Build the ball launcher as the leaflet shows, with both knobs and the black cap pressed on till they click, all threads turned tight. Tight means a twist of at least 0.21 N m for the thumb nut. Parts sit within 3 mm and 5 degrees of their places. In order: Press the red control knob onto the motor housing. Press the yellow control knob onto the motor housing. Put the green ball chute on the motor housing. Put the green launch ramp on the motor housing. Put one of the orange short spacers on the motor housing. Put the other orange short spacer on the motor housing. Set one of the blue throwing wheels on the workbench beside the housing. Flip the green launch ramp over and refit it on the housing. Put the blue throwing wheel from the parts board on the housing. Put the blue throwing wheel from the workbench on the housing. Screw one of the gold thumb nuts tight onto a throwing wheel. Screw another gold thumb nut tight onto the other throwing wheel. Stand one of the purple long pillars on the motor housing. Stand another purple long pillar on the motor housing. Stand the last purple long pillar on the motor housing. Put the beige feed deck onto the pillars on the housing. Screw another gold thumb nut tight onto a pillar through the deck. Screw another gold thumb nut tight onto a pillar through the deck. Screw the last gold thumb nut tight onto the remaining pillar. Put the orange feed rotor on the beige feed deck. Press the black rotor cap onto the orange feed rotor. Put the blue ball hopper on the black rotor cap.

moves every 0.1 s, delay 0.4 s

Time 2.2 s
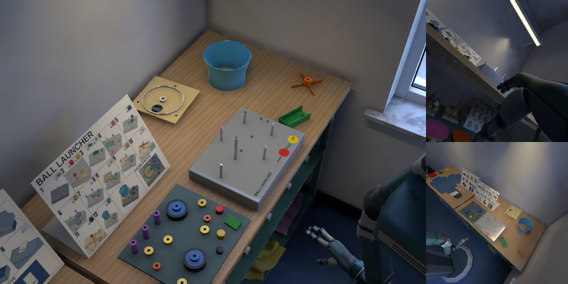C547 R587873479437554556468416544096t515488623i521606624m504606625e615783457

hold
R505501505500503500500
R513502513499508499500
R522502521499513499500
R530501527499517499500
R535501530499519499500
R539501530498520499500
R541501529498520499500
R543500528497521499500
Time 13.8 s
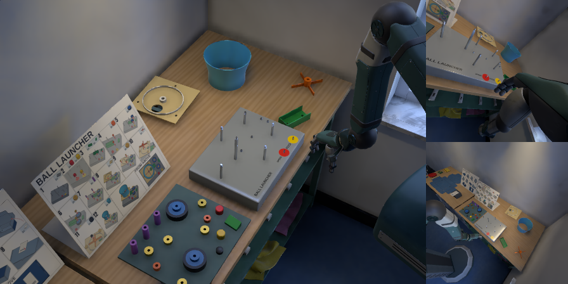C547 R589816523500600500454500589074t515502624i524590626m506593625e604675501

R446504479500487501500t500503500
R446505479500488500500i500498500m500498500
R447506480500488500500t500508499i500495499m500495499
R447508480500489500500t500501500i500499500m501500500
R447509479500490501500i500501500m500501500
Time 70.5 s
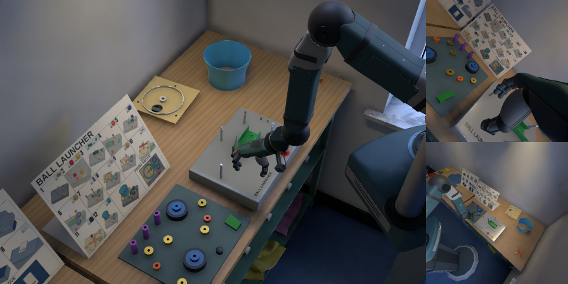C547 R533810503501600504408499538061t515508624i524585625m507585625e567669490

R500524464499491500500
R500520474499494500500
R500513484499496500500
hold
hold
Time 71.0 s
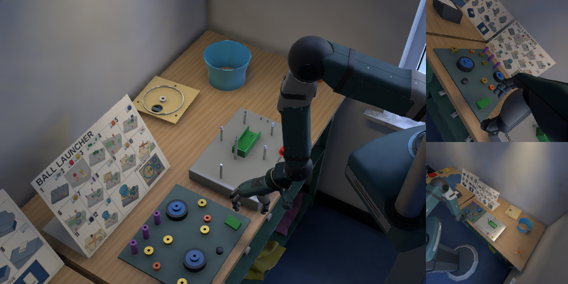C547 R533823477500600500403500522061t515508624i524585625m507585625e556682476

R500500499
hold
B505500500
B516500500
R500500502 B532500500
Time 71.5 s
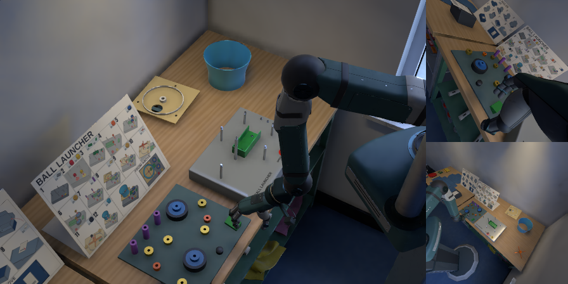C547 R533829470500600500401500516061t515508624i524585625m507585625e554688471

B546500500
B556500500
B559500500
B556500500
B547500500
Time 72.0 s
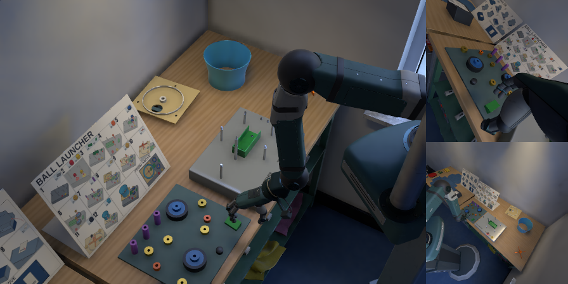C547 R530829478500600500401500516061t515508624i524585625m507585625e552688476

B535500500
B519500500
hold
hold
hold
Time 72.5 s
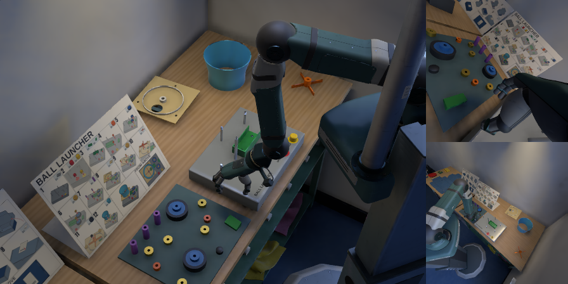C547 R520829504500600500401500516061t515508624i524585625m507585625e542688502

hold
R500500501500500500500t500498500i497503500m497504500
Rt502493502i497501501m497516500
Rt502492502i498509500
R500500500t501490500i499509500m500516499
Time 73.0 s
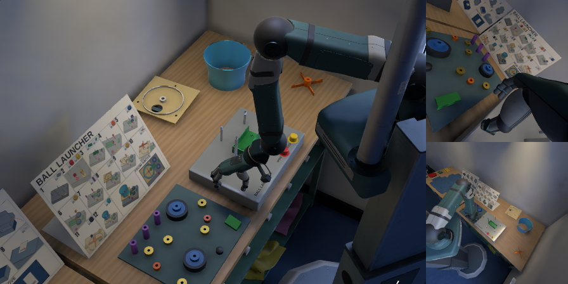C547 R519829506500600500401500516061t515508624i524585625m507585625e540688506

Rt499486497i500509499m500516497
Ri500507499m500516497
Ri500506500m500516496
Ri500504500m500515495
Ri500504499m500515493
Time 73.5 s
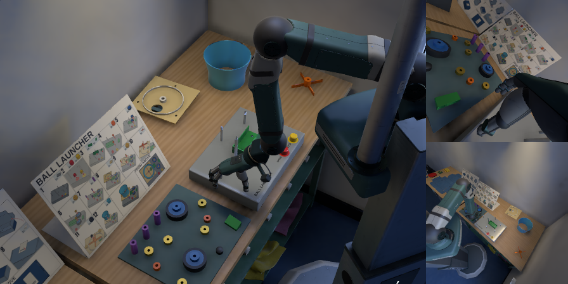C547 R519829506500600500401500516085t516498625i521594625m504603625e540688506

Ri500506498m500515492
Ri500505499m500512493
Rm500509495
Ri500503499m500506497
R501499499502497498500i501505498m500505498
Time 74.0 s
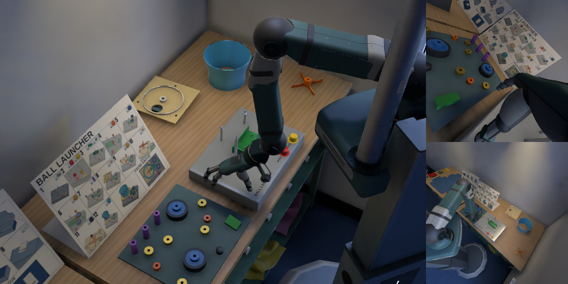C547 R519829506500600500401500516096t515488623i521602624m504629617e540688506

R502497498504492495500m500504498
R503497496507487492500i500502499m500504497
R502498496508483490500i500501500m500505497
R502499496509479488500
R502499496510476486500m500503498
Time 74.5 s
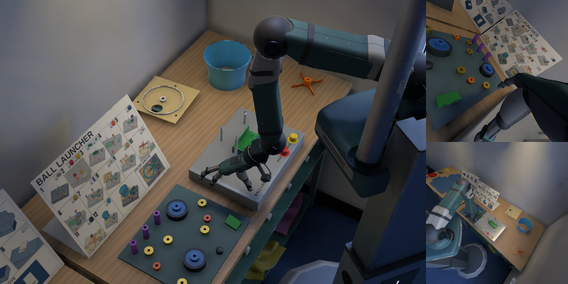C547 R519829506502600502401502513096t515488623i522610622m504642610e540688506

R502499495510475486500m500504497
R502499495509474486500
R503499495508474486500m500504497
R503499495507474486500m500502498
R503499495506473487500
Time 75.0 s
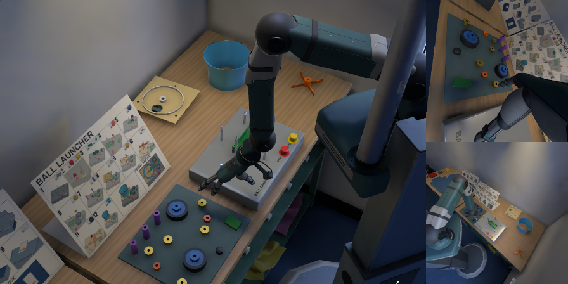C547 R521828505518596521404522481096t515488623i522612622m504648606e541683503

R503499496505473487500
R504499496504473487500
R505499496503473487500
R505499496502475489500
R505499496501479490500
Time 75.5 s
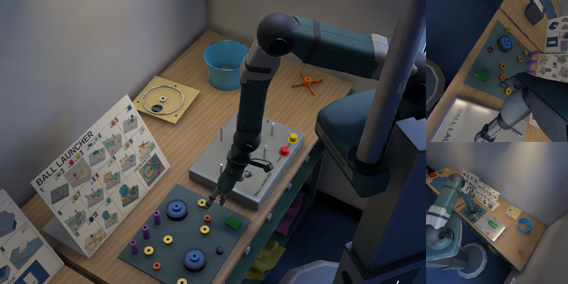C547 R523827503524587543431547445096t515488623i522612622m504653602e541680499

R506498496500485493500
R507498496500490496500
R505502497500495498500
R502505499
R500505500
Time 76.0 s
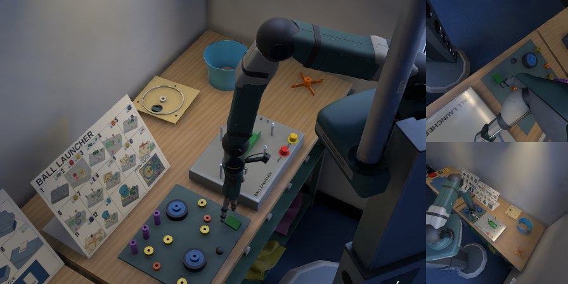C547 R525827502519580556470559425096t515488623i522612622m504653602e541681495

hold
hold
hold
hold
hold
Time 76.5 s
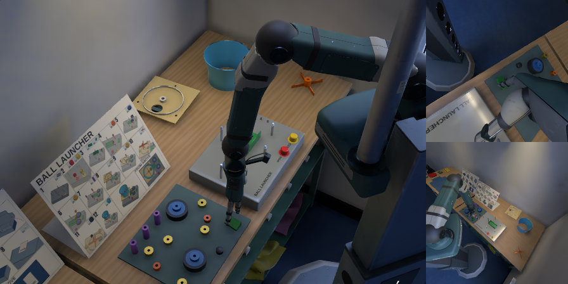C547 R526828501518580558477560424096t515488623i522612622m504653602e541682494

R500505500500499500500
R499510500500497500500
R499514500
R500515500
R500512500
R500508500500499500500
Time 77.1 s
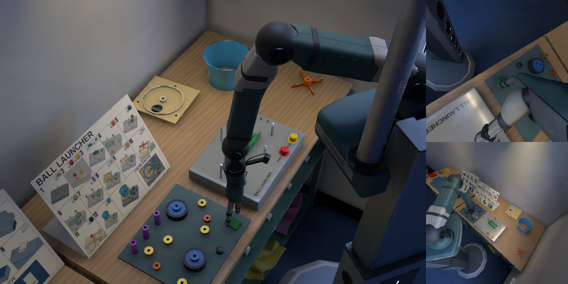C547 R526829501517580558478560423096t515488623i522612622m504653602e540683494

R497504501500495500500
R495502501500490500500
R492500502500484500500
R489499502500479500500
R486500501500474500500
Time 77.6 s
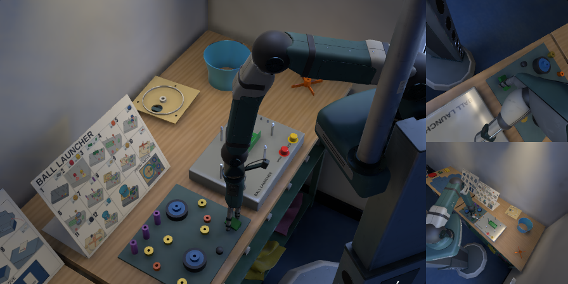C547 R526835501516580558480560423096t515488623i522612622m504653602e539689493

R484500499500470500500
R483500497500467500500
R483499495500466501500
R484500493500466501500
R484500491500466500500
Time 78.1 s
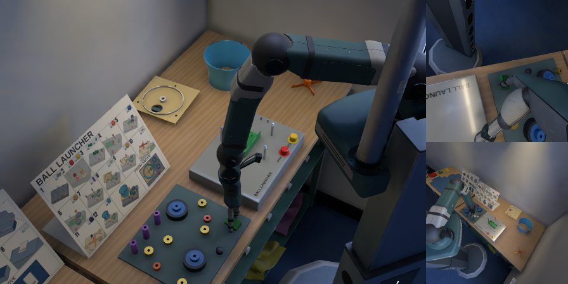C547 R520835501495580560508560420096t515488623i522612622m504653602e539690493

R485500489500466500500
R486499487500466500500
R488500486500466500500
R491500485500466500500
R493500487500471500500
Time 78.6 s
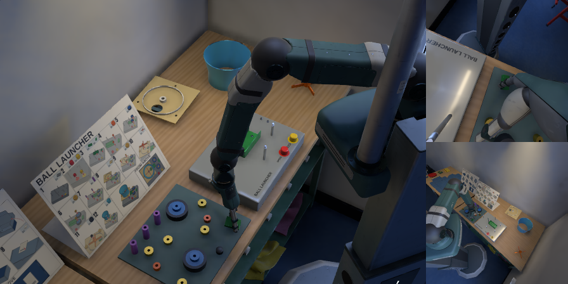C547 R510835498462580546551560439096t515488623i522612622m504653602e539691490

R495499488500477501500
R497500491500484501500
R499500494500488500500
R500500497500492500500
R500499498500496500500
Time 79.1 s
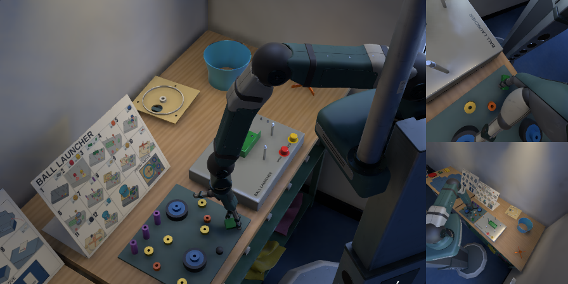C547 R504835490443580518576560476096t515488623i522612622m504653602e539692486

R500497500500500500500
R500495501500503500500
R501492502
R501488501
R500485500
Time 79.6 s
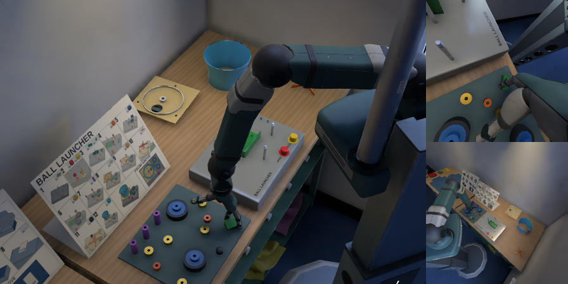C547 R503835487440580509579560488096t515488623i522612622m504653602e539692485

R500484500
R500489500
hold
hold
hold
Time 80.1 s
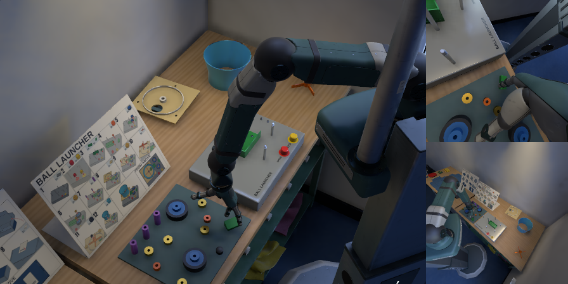C547 R503829487441580510578560486096t515488623i522612622m504653602e540687485

Rt501500500m500499501
Ri498498501m500482514
Ri496496501m500429521
Ri494495502m501399489
Rt501500500i495496501m502416460
Rm502461456
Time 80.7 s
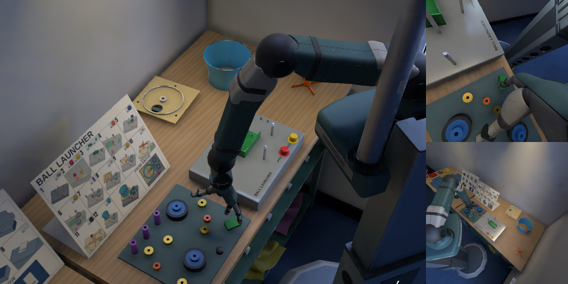C547 R503828487441580511579560486096t516488623i522612622m504652603e540685485

Rt499500500m501491478
Rm501498493
Rm500500495
hold
hold
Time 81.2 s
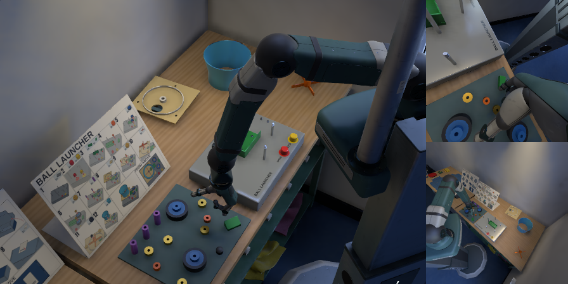C547 R503828487441580511579560486072t517488623i515606623m506544581e540685485

hold
R501500500500501500500t500502501i500498501
R503499499500503501500t500517502i500482502
R505499499500507502500i500483502
R506500498499512504500t500513500i500487500
R506501497499516505500t499500500i500499500
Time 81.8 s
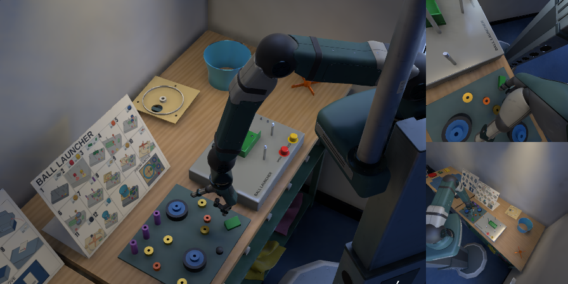C547 R503828487441580511579560486072t515488623i515606624m506544575e540685485

R506501497498520506500t500512500i501488500m500500497
R505501497497523507500t500502500i500499500m500500499
R505501497496524507500t500501499m500500501
R504501497496524507500
R504502498495524507500m500500501
